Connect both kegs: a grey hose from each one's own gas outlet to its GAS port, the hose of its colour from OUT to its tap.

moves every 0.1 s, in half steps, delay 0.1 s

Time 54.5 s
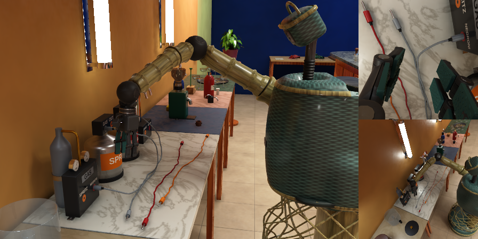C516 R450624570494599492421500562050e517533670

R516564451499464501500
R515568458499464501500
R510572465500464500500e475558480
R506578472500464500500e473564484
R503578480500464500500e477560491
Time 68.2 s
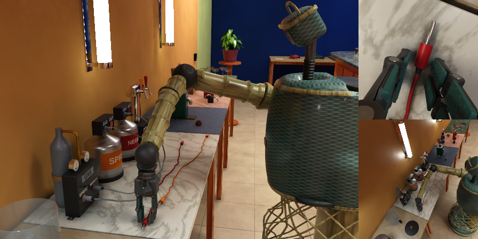C516 R472671539499599490401500515033e507559648

R500506500499500501490
R499506501500500500478
hold
hold
hold
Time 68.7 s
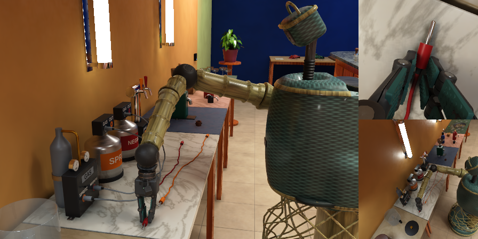C516 R472671539499599489401501515016e507559648

hold
R501488507501504501500
R505470517501510501500
R514450531500516500500e512454533
R518438547500518500500e515446550
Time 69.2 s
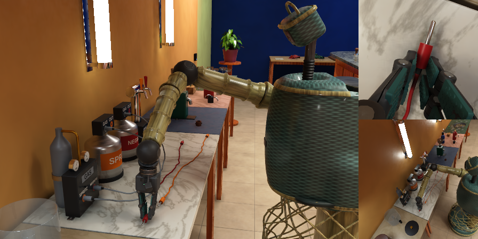C516 R474665543497599490403500522016e509553651

R519432562500522500500
R519428574499524499500
R519428579500526497500e532432575
R515430584501526499500e535438575
R512434586501526499500e539440577
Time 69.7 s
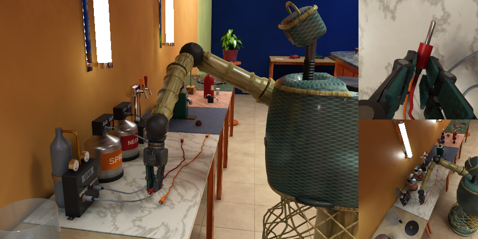C516 R479646563494599490410499544016e517533670

R510436588501526499500e542444577
R508438591501526499500e544448577
R505442593501526499500e546452578
R503444595501526499500e549458578
R500446595501526499500e551462578
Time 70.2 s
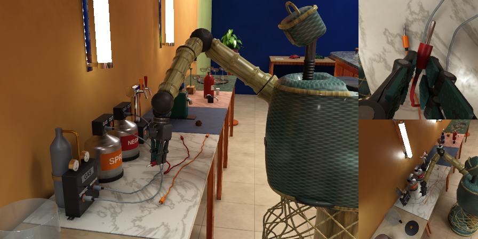C516 R481630588492599492424500565016e530519692

R498446598501526499500e553468577
R496448599501526499500e554470576
R493452599501526499500e554476573
R492456600501526499500e554480570
R488458602500526500500e554484567
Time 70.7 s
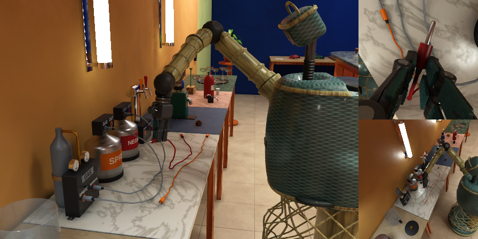C516 R480617613491599493440500580016e542513709

R488460602500526500500e554488564
R486464600501526499500e552494559
R483466603503526500500e549496556
R481468603503526500500e548500554
R479474604501526499500e545502549
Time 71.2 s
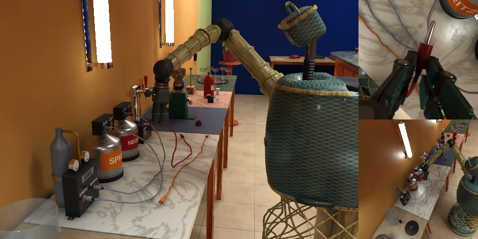C516 R476606644490599496464500593016e560511730

R478478606501526499500e542504546
R476482604503526500500e538508544
R473488604501526501500
R472494606501526501500
R471502604501526499500e521516533
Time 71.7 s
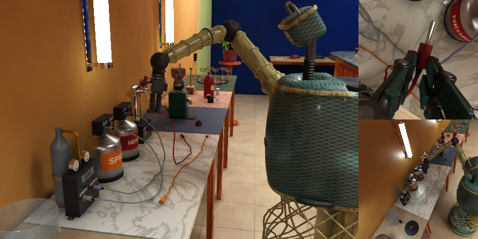C516 R470602671489599498486501599016e569513741

R468510601501526499500e512520530
R464520597501524501500e505520523
R462528587501524501500e498520518
R467530566503520500500e489518508
R467530546503516500500
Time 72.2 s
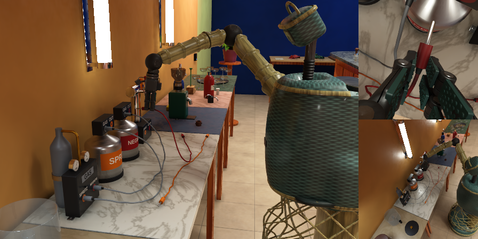C516 R460608699490599501512500599016e571520749

R470520527501514501500
R476512512501510501500
R487504504500506500500
R497500500500502500500
hold
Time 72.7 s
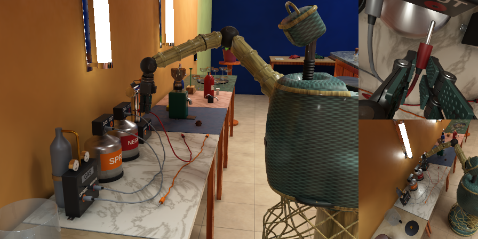C516 R455611703490599502520500598016e568521747

hold
R500500497
hold
R500500497
R500498497
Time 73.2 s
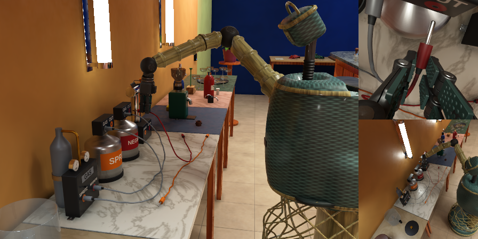C516 R455612703490599502520500598016e568521747

hold
R500500497
hold
hold
hold
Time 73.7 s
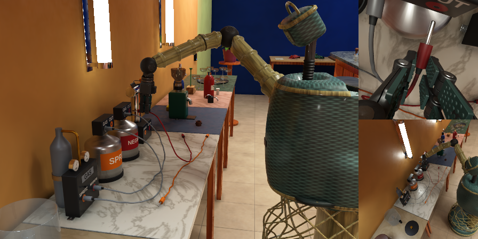C516 R455612703489599502520500598016e568521747

hold
hold
hold
R490498498
R482500498
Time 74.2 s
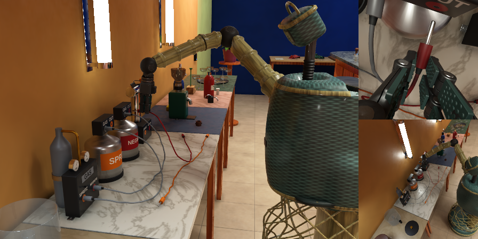C516 R455612703489599502520500598016e568521747

R480500500
R483500500
R487500501
R490500501
R492498500
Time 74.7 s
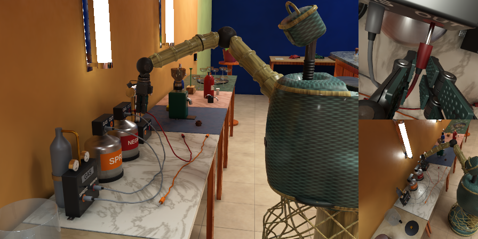C516 R450612703490599502520500598016e564521745

Re497506503
hold
R501498499
hold
hold
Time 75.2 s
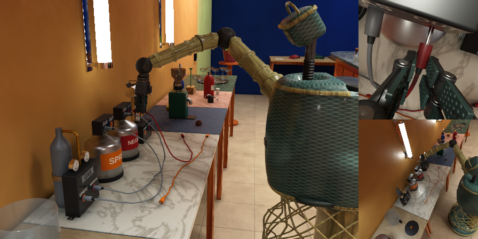C516 R449612703490599502520500598016e563522745

hold
R492498500
R483500503500500503500
R480500503
R477500503
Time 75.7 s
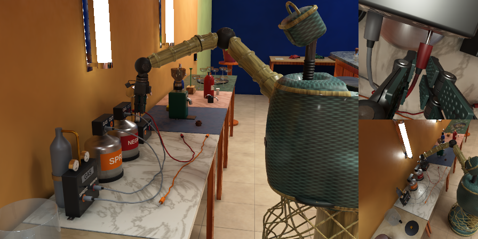C516 R447612704490599502520500598016e562523744

R476500504501502504500
R476500504
R470502507
R466502508
R465502510
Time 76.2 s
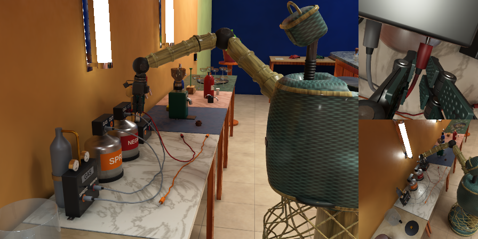C516 R445612704491600502520500598016e560523743

R469502508501500507500
hold
hold
R489500503501502504500
R499498499501500501500e506500506
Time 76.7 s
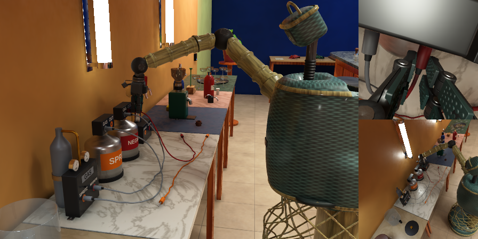C516 R444612704490599502520500598016e559523742

R500498497
R500498497500500500514
hold
hold
hold
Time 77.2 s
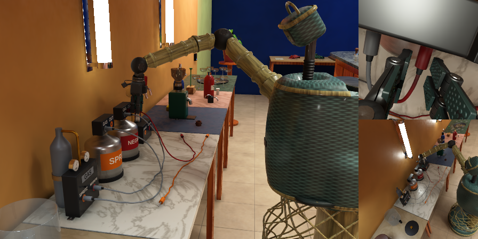C516 R443611704490599502520500598030e559524742

R503498500
R513486499500506500500
R525472497500512500500
R542460500501518501500
R556456509500524500500
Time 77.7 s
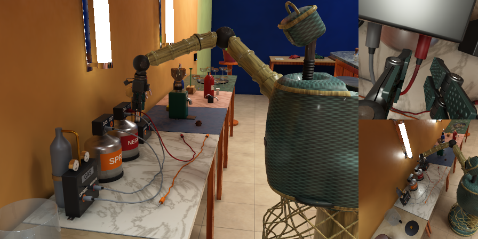C516 R449606704490599503528499596030e564519743

R572468528500530500500e568476529
R582488543500532500500e576486540
R584512557499534499500e576494543
R580528562499536499505e570500540
R576538560501536499500e566506539
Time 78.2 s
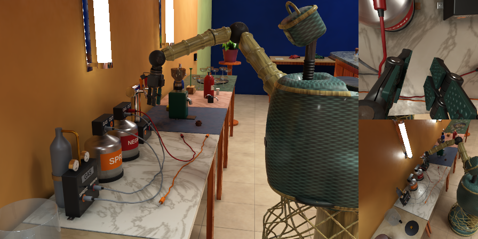C516 R468604715491599506553500585030e581515751

R576542560501536499509
R576546560499536499500
R574548559499536499504
R573548557501536499500e559516532
R574548556501536499505e559520532
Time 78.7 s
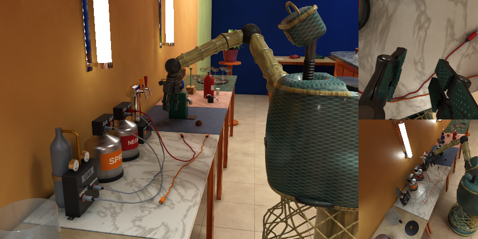C516 R489617731493599508579501561045e599518761

R574550556501536499500e559520529
R573550557501536499500e559520526
R573550555501534499500e558520525
R569550550500532497500e549508513
R551538534500524497500e516454470
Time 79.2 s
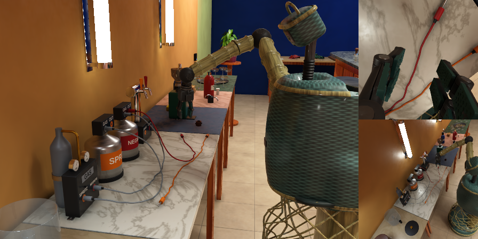C516 R512632748497599510596500529050e619525770

R529520522501516499500e485412433
R521508513503512500500e485432448
R520508509501510499500e495468474
R521512510500508500500e495476480
R520516517500508500500e493476479
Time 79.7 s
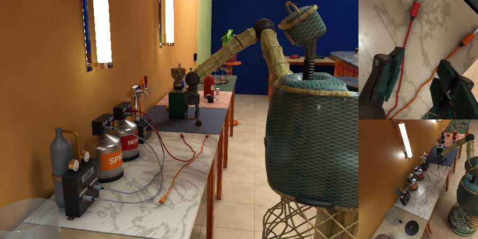C516 R518636752498599511598500518050e617511760

R520518520500510500500e495480480
R536528526500518500500e485468464
R558542539501528499500e467448443
R567552546501534499500e446448433
R565556546500534500500e433458434
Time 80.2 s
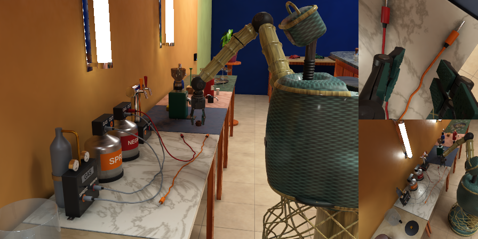C516 R531647762501599511600500496050e610500747

R555552542500530500500e431476450
R541544533500524500500e449496477
R527534519500516500500e468508495
R517528511501512499500e476510501
R507516504501508499500e484506501
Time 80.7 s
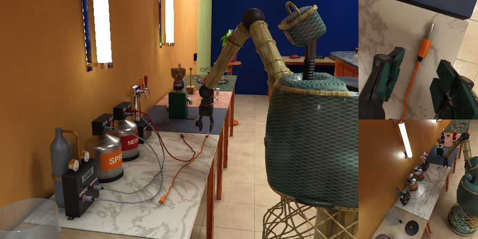C516 R541659770503599510597500475050e598498742

Re493502501
hold
hold
R500500500
hold
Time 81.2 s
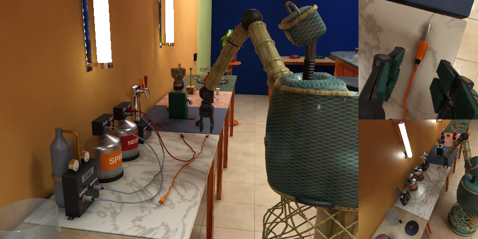C516 R541660770503599510597500474050e597499742

hold
R500498500
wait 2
R501520501
R501538501500502500483
R500542503
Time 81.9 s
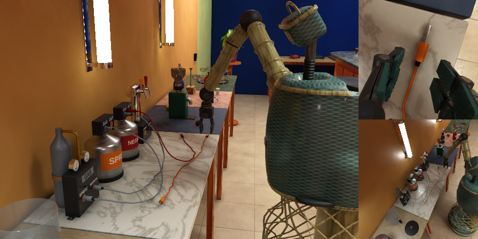C516 R542663771503599510597500474050e595500742

R501534501500502500500
R501526499
R500520497
R501514499
R500508500
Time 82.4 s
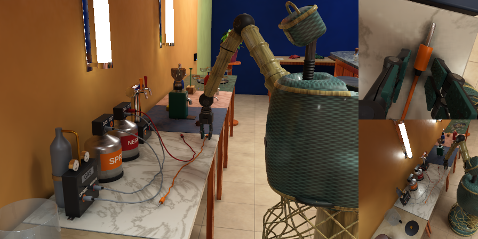C516 R542670771503599510596500473033e587505744

R500510500
R500510500500502500490
R500510500500502500490
R500510500501500501490
hold
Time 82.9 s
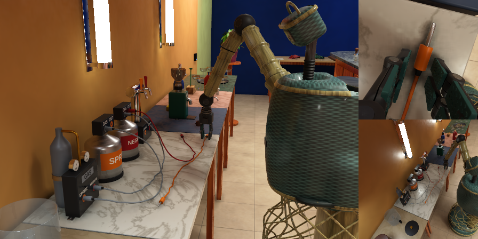C516 R542671771503600509596500472033e588505745

hold
R500510500503500500473
hold
hold
hold
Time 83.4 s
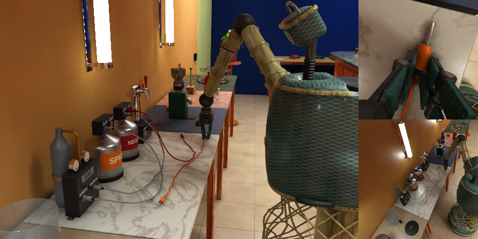C516 R542671771503599510596500473016e587505744

hold
hold
hold
R490498498500496500500e500500497
R477486494501490499500e503496494
R466478488503482497500e499494493
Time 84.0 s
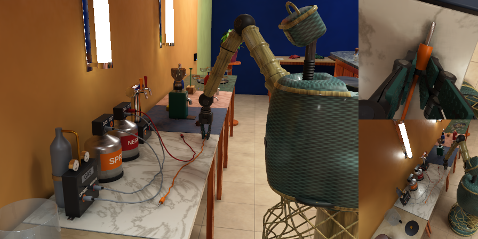C516 R540670771503599510597500475016e588505744

R459474484503474497500e497494494
R453476484503468497500e496498499
R451480484503466497500e496502501
R451480484501466496500
R451478484501464496500
